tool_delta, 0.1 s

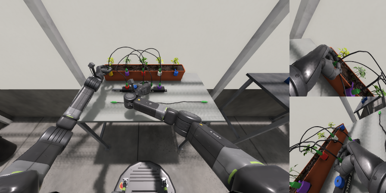R -9 455 542, -16 27 95, 99 0 16, 0, tips 18 35 106, 19 54 108, 6 43 74, -10 40 66, -21 39 60. L -252 393 633, 63 19 75, 77 -1 -64, 0, tips 17 -36 106, 19 -54 108, 7 -43 74, -10 -40 66, -22 -39 60. Base. Head 0 45. Camera 533, 0 75 66, 100 0 0

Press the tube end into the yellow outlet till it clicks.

R493500504t502518490i503486489m500500497r500500497l501500497 L489500504500500500500t504473480i506524479m500500497r500500497l501500498 B500500500
